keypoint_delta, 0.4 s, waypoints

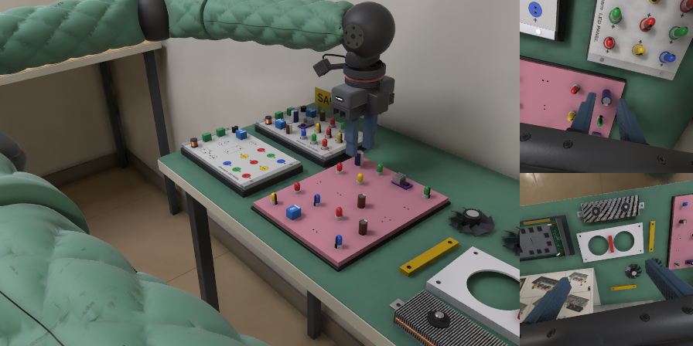R 310 212 419, 0 100 0, -68 0 74, 110. L 161 420 809, 0 100 0, 80 0 60, 32. Base. Camera 459, -3 50 87, 100 5 0

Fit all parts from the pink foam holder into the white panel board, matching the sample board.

R500500500 L500520500
